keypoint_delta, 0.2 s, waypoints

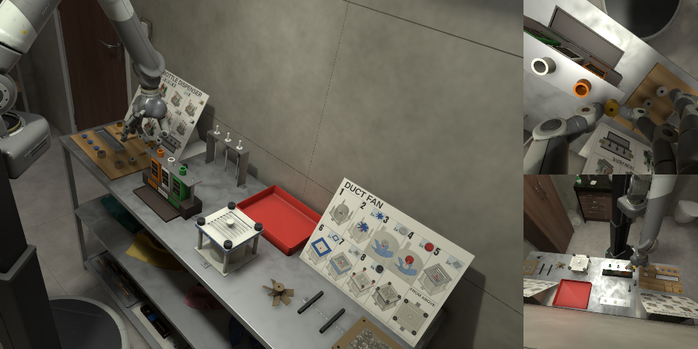R -295 794 1277, 1 100 0, -96 1 27, 19, tips 0 -21 176, 30 95 176, 0 21 178, -30 95 176. Base. Camera 978, 7 57 82, 99 -13 0

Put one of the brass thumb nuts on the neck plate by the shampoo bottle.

R500505500486499504514499496t500509497i500500499m500486495r500500500 B500500500
